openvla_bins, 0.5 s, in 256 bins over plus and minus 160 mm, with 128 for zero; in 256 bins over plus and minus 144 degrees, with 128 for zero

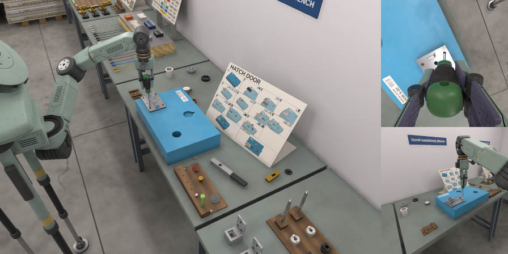R -210 -210 1418, 0 75 67, -100 -1 2, 30. Base. Camera 1042, 0 -74 -67

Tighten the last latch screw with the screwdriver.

128 129 128 128 143 141 2 128 128 128
